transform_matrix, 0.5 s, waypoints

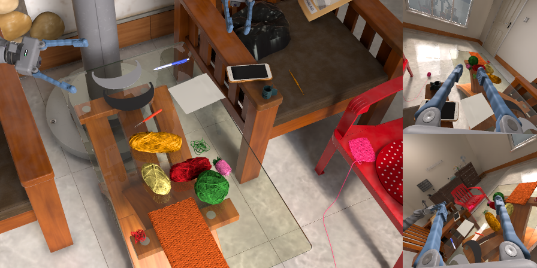R 454 -257 331, 68 73 -7, 66 -65 -39, 124. L 504 265 263, 81 -55 -21, -53 -84 14, 37. Camera 1523 -622 1465, -48 37 -80, 56 83 4
right matrix: 0.331 0.656 0.679 0.454 -0.219 -0.646 0.731 -0.257 0.918 -0.391 -0.070 0.331; gripper: 0.124
left matrix: 0.254 -0.531 0.808 0.504 0.002 -0.835 -0.550 0.265 0.967 0.142 -0.211 0.263; gripper: 0.037

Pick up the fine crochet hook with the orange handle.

left matrix: 0.333 -0.742 0.581 0.555 -0.358 -0.670 -0.651 0.124 0.872 0.009 -0.489 0.205; gripper: 0.016
